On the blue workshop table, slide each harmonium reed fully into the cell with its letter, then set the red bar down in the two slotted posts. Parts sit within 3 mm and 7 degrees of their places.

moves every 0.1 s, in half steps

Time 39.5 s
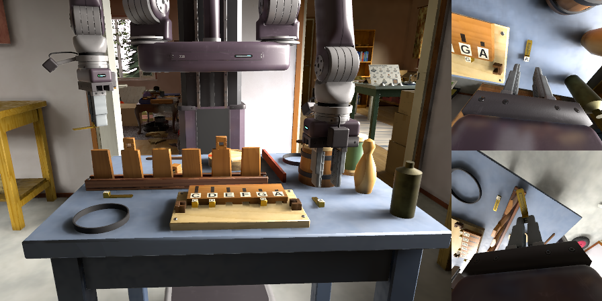C516 R427537439500600500434500575011e431411447 L554562399499600500600501507029e551441428

hold
L501500502
hold
hold
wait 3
L498500501
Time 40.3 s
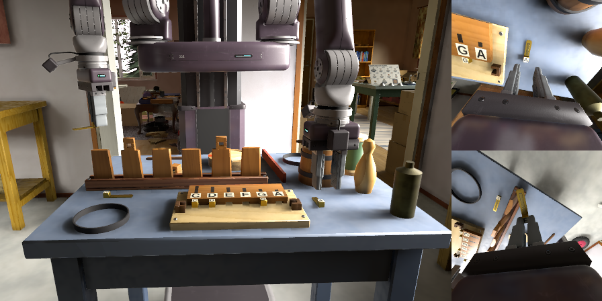C516 R427537439500600500434500575011e431411447 L554563399500600500600500507029e551441428

hold
hold
hold
L500510503
L497524502
L495538504
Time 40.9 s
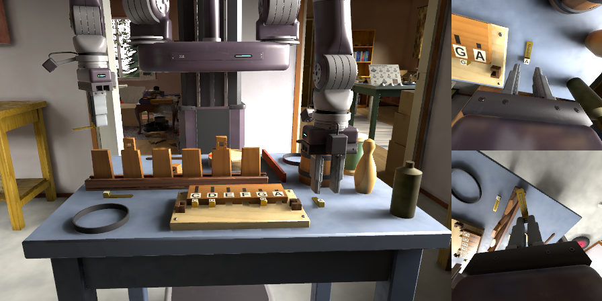C516 R427537439500600500434500575011e431411447 L554566399500600500600500507029e551444427

L495546504
L500538503
L501522502500500500500
L500508503
hold
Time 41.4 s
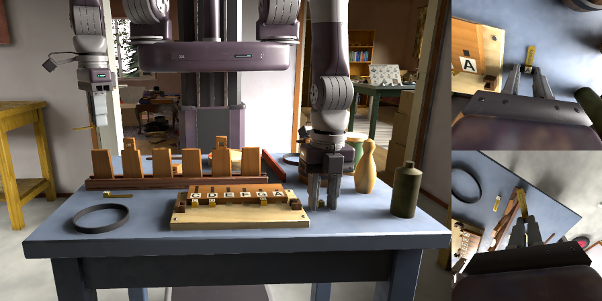C516 R427537439500600500434500575011e431411447 L553574399500600500600500507029e551452425

hold
L501498502500500500471
hold
hold
hold
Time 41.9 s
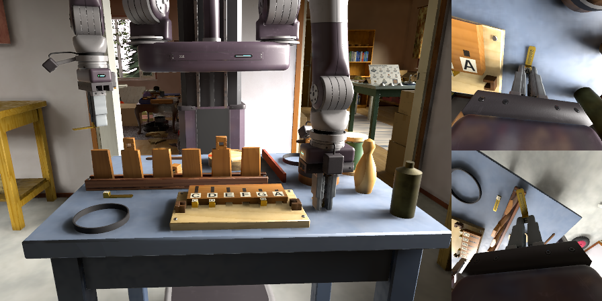C516 R427537439500600500434500575011e431411447 L553574399500600500600500507011e551452425

hold
hold
L501490502
L498478501
L491464494
L480454487
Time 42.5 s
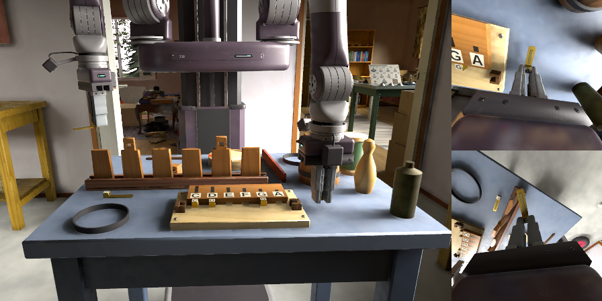C516 R427537439500600500434500575011e431411447 L552569398500600500600500507011e550448426

L463456471500502500500
L443466455500504500500
L434480447500504500500
L432490447500504503500
L443498455500504503500
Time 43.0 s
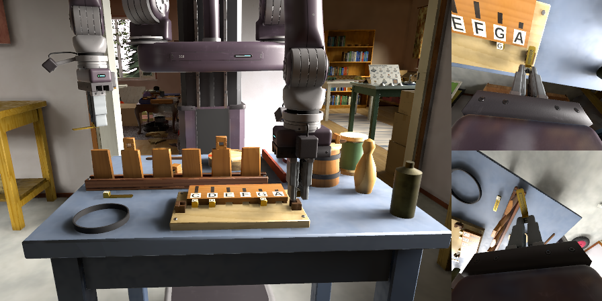C516 R427537439500600500434500575011e431411447 L536563385500600501600500504011e539446425

L459502469498504501500
L478504484
L494502495
hold
hold
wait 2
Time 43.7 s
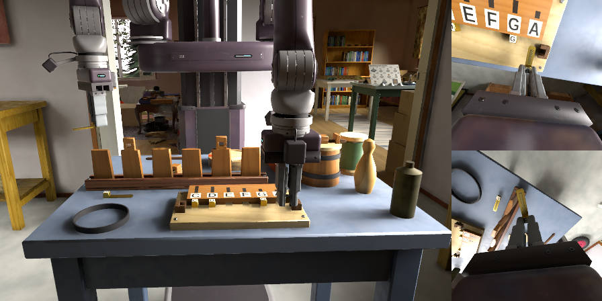C516 R427537439500600500434500575011e431411447 L531564382500600500600500502011e536450424

hold
L500506503
L500516503500498500500
L499524506
L499526508497498500500
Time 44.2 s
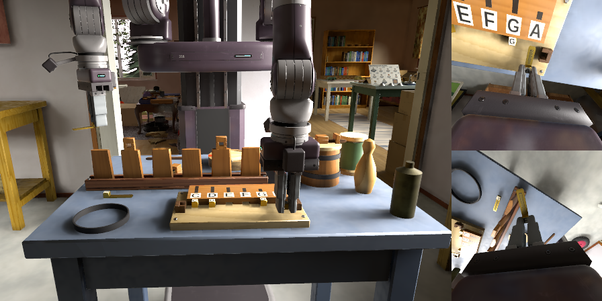C516 R427537439500600500434500575011e431411447 L531568383500600500600500504011e535453423

L499520516
L499510526500500500500
L499502531
L499500538
L498498544
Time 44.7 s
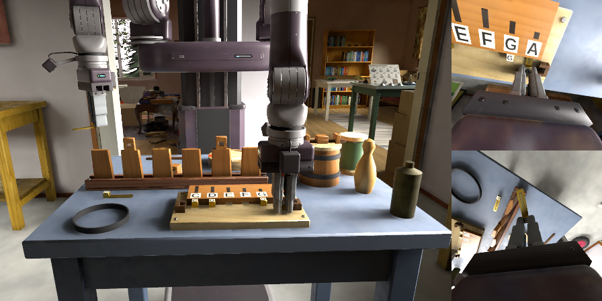C516 R427537439500600500434500575011e431411447 L531570389500600499600500504011e535452424

L499498541
L500498533
L500500523
L499500518506500501500
hold
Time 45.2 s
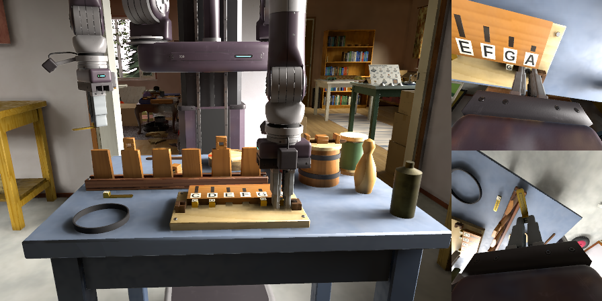C516 R427537438500600500434500575011e431411447 L531570393500600498600500504011e534450425

hold
R513498497500508500500 L500500510503500500510
R529498485500520500500 L500498503503500500505
R551500468499536498500 L500498500
R573500454499552498500 L505496496503498500500
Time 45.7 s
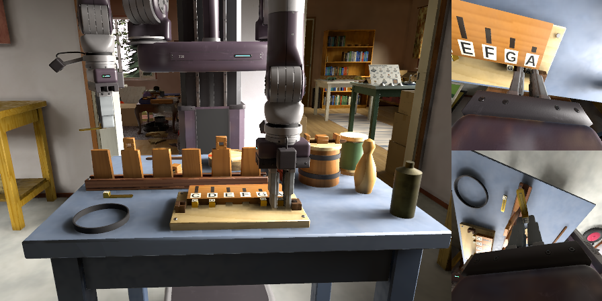C516 R435537433500600501452499588011e436411443 L531570393500600500600500504016e534450425

R589500442499564498500 L503488498
R597502436499570498500 L503476500
R598502438499570498500 L506456508
R596504442498570497500 L511436517
R598510443498572497500 L525428533
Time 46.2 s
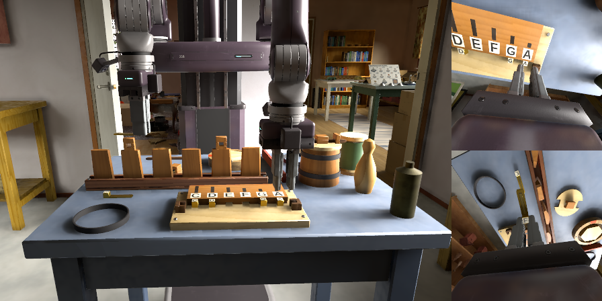C516 R460538415499600501516500599011e457412431 L533559395500600500600500504016e535441427

R598518443498570497500 L543430553
R597526439499568498500 L556434570
R594534441500568497500 L566438583
R591540441498566497500 L570440585
R590544439498566497500 L571442589
